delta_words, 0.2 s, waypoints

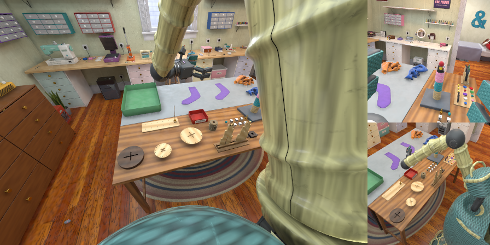R 98 212 659, 85 7 51, 49 20 -85, 112. Base. Camera 666, 0 67 74, 100 0 0

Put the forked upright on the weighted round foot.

R right 1 up 1 near 1 tipaway 0 B478501466
